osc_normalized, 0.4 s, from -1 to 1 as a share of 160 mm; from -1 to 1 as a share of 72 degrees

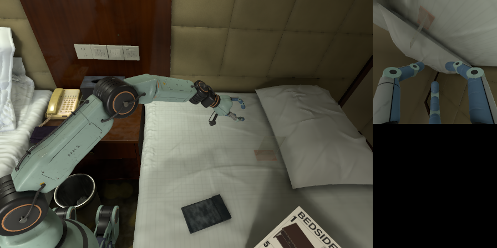R 432 -720 776, 10 -84 -54, 99 11 1, 50, tips 0 -33 146, 28 16 146, -28 17 147. Base. Camera -297 -386 1444, 70 -9 -71, -6 -100 7

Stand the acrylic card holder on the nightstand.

[-0.348, -0.568, -0.013, -0.097, -0.002, 0.007, 0.29, 0.000, 0.000, 0.000, 0.000, 0.000, 0.000, 0.000, 0.000, 0.000, 0.000, 0.000, 0.000]
